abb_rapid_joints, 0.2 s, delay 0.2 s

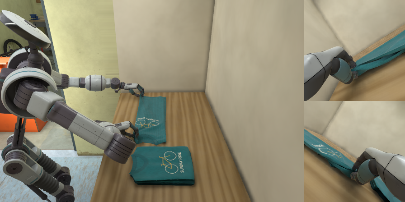R joints 79 41 -111 126 -23 -103 112, 573 -117 38, 57 -13 -81, 79 -19 59, 2, tips 24 52 151, 29 75 155, 6 73 154. L joints 46 51 -34 78 114 -17 -60, 841 407 34, 52 -25 -81, -74 34 -58, 2, tips 25 -52 151, 31 -74 155, 6 -73 154. Torso joints 498. Base. Camera 163 -1316 994, 36 80 -48, 91 -42 -1
T_ROB_R: MoveAbsJ [79.3,41.4,-111.3,126.3,-23.1,-103.2,111.9], vmax, fine, tool0;
T_ROB_R: g_MoveTo 1.8;
T_ROB_R: Set_thumb [23.6,51.7,150.9];
T_ROB_R: Set_index [28.8,75.1,155.1];
T_ROB_R: Set_middle [6.4,72.7,154.1];
T_ROB_L: MoveAbsJ [46.4,51.2,-34.4,77.9,113.5,-16.5,-60.0], vmax, fine, tool0;
T_ROB_L: g_MoveTo 1.7;
T_ROB_L: Set_thumb [24.5,-51.6,150.7];
T_ROB_L: Set_index [31.1,-74.3,154.6];
T_ROB_L: Set_middle [5.6,-73.1,154.5];
Set_torso [498.2];
Set_base [0.0,0.0,0.0];

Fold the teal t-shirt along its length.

T_ROB_R: MoveAbsJ [78.3,41.0,-111.6,127.0,-24.3,-104.3,111.5], vmax, fine, tool0;
T_ROB_R: g_MoveTo 0.0;
T_ROB_R: Set_thumb [25.3,73.7,141.8];
T_ROB_R: Set_index [28.9,53.6,146.7];
T_ROB_R: Set_middle [6.8,64.6,150.6];
T_ROB_L: MoveAbsJ [44.1,52.1,-32.5,79.4,114.4,-16.7,-60.9], vmax, fine, tool0;
T_ROB_L: g_MoveTo 0.0;
T_ROB_L: Set_thumb [24.7,-72.4,141.7];
T_ROB_L: Set_index [29.6,-54.3,146.5];
T_ROB_L: Set_middle [6.3,-63.4,150.0];
